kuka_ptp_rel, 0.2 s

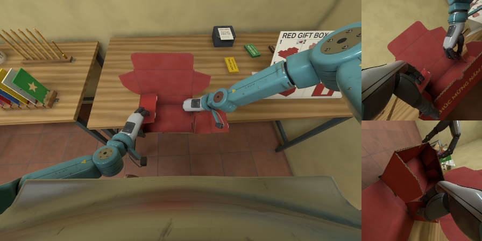R joints 88 18 -139 89 -17 -18 78, 482 -54 44, 45 -5 -89, 11 99 1, 0, tips 13 41 123, 21 53 125, 5 52 124. L joints 11 47 -64 122 -43 -52 86, 386 141 93, 49 -15 -86, -84 17 -51, 72, tips 15 9 124, 20 -80 126, 4 -77 126. Torso joints 376. Base. Head -1 62. Camera 108 0 633, 47 -1 -88, -1 -100 0

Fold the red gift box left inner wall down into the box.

R: PTP_REL {A1 -0.05, A2 0.02, A3 0.05, A4 -0.12, A5 -0.04, A6 0.13, A7 0.02}
L: PTP_REL {A1 0.71, A2 -0.92, A3 -0.37, A4 -0.51, A5 1.20, A6 -0.91, A7 -1.87}
L: GRIP(56.5)
L: SET_index({index_x -0.2, index_y -2.9, index_z -0.6})
